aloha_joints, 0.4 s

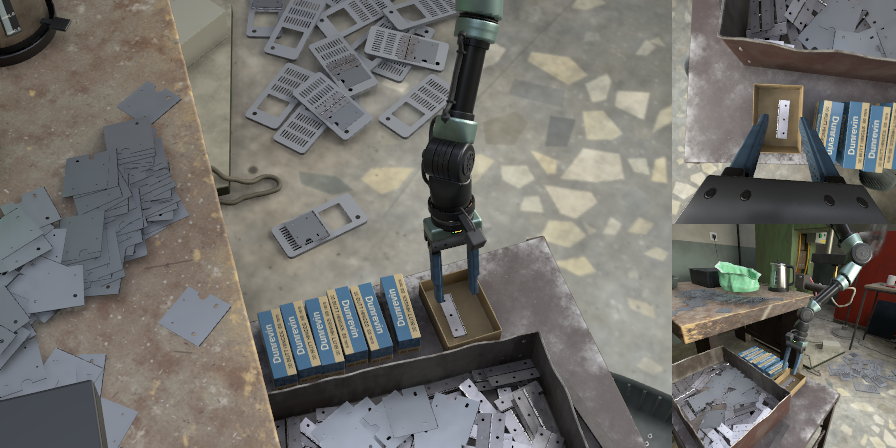R joints 31 -45 -33 85 -13 -34 135, 155 242 566, 23 24 -94, 72 -69 0, 45. Torso joints 620. Camera 1046 576 2056, -49 -31 -81, -51 86 -2
[0.545, -0.793, -0.575, 1.485, -0.223, -0.588, 2.350, 0.56, 0.620]

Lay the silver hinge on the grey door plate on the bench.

[0.575, -0.673, -0.612, 1.264, -0.211, -0.485, 2.383, 0.43, 0.620]
